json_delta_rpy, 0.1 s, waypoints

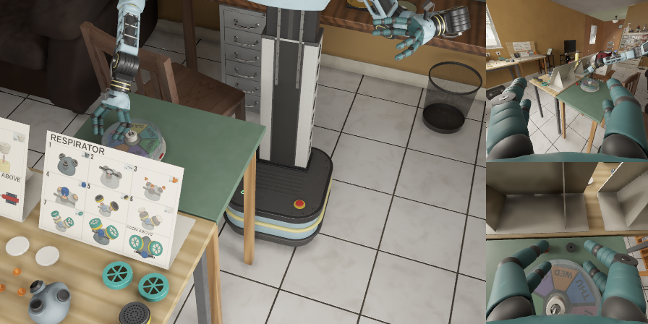R 580 -424 142, 69 -8 -72, -11 -99 0, 50, tips 19 -33 131, 19 33 131, -19 34 131, -19 -33 131. L 290 349 441, 58 -81 -7, -81 -58 -2, 112, tips 19 66 131, 19 -66 131, -19 -66 131, -19 66 131. Base. Camera 1819 371 1451, -67 -20 -71, -28 96 0

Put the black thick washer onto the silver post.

{"right": {"position": {"x": 46.4, "y": -14.1, "z": 8.1}, "rotation": {"roll": 0.9, "pitch": 8.1, "yaw": -9.1}, "thumb": {"thumb_x": 0.0, "thumb_y": 0.3, "thumb_z": 0.3}, "index": {"index_x": 0.0, "index_y": 0.3, "index_z": 0.3}, "middle": {"middle_x": 0.0, "middle_y": -0.1, "middle_z": 0.0}, "ring": {"ring_x": 0.0, "ring_y": -0.2, "ring_z": 0.1}}, "left": {"position": {"x": -0.1, "y": 0.0, "z": 0.0}, "rotation": {"roll": -0.1, "pitch": -0.1, "yaw": 0.0}}, "base": {"forward": 0.0, "left": -0.5, "turn_left": 0.1}}
